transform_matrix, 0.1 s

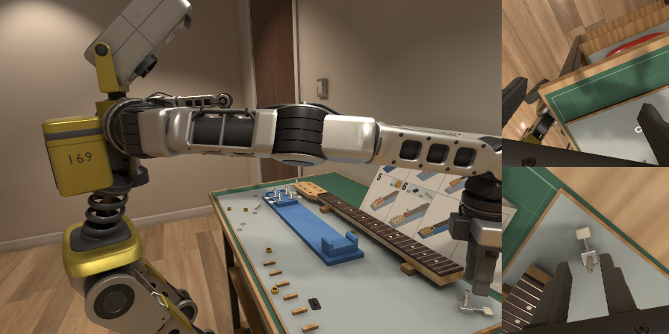R 443 -638 70, -1 1 -100, -81 -58 0, 29. L 483 279 164, 0 0 -100, 60 -80 0, 110. Base. Camera -76 -794 402, 51 82 -26, 84 -54 -8
right matrix: 0.580 -0.815 -0.006 0.443 -0.815 -0.580 0.006 -0.638 -0.009 0.001 -1.000 0.070; gripper: 0.029
left matrix: 0.799 0.601 0.005 0.483 0.601 -0.799 0.000 0.279 0.004 0.003 -1.000 0.164; gripper: 0.110
base: 0.000 0.000 0.000

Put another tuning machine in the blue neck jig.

right matrix: 0.587 -0.810 -0.004 0.440 -0.810 -0.587 -0.002 -0.634 -0.001 0.004 -1.000 0.059
left matrix: 0.799 0.601 0.004 0.483 0.601 -0.799 0.000 0.280 0.004 0.003 -1.000 0.164
